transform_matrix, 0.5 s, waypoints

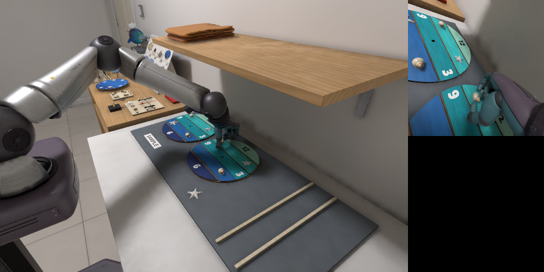R 635 61 13, 0 0 -100, 83 56 0, 18, tips 17 24 107, 17 70 108, 6 44 74, -10 41 66, -22 41 58. Base. Camera 224 -547 492, 41 75 -52, 86 -50 -4
matrix: -0.562 0.827 -0.005 0.635 0.827 0.562 0.003 0.061 0.005 -0.002 -1.000 0.013; gripper: 0.018; thumb: 0.017 0.024 0.107; index: 0.017 0.070 0.108; middle: 0.006 0.044 0.074; ring: -0.010 0.041 0.066; little: -0.022 0.041 0.058
base: 0.000 0.000 0.000

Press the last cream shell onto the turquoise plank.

matrix: -0.563 0.827 -0.005 0.636 0.827 0.563 0.003 0.061 0.005 -0.002 -1.000 0.027; gripper: 0.017; thumb: 0.017 0.026 0.107; ring: -0.010 0.041 0.065; little: -0.021 0.039 0.060
